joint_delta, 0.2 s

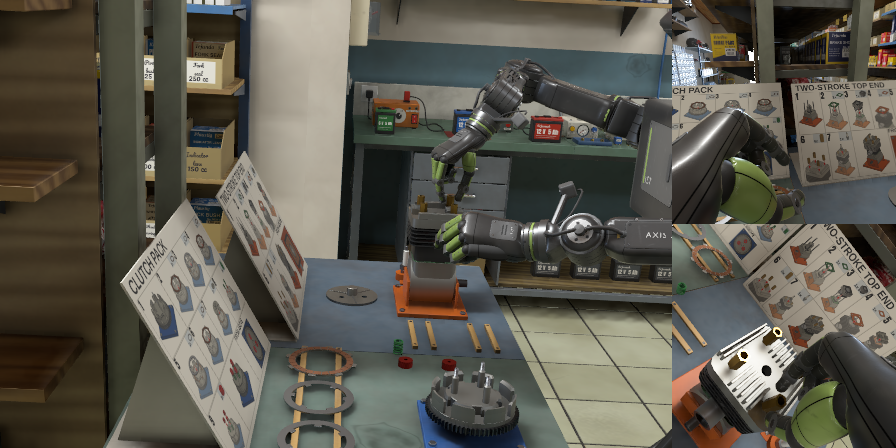R joints 106 31 -97 108 70 -67 62, 499 -35 227, 1 -1 -100, 93 37 1, 10, tips 14 28 124, 16 65 126, 7 43 70, -9 40 60, -21 39 55. L joints 54 83 -66 109 47 -3 74, 539 305 216, 46 -63 -63, -86 -15 -48, 15, tips 15 -26 124, 15 -68 125, 6 -43 74, -10 -40 66, -21 -39 60. Torso joints 460. Base. Camera 733 1591 611, 0 -96 -27, -100 -1 5

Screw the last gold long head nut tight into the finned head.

R475538520462619603191500t500499500i499500500m500500502r499500503l501499503 L506501494500505501497501t500500500i500500500m500500500r500500500l500500499 B500500500
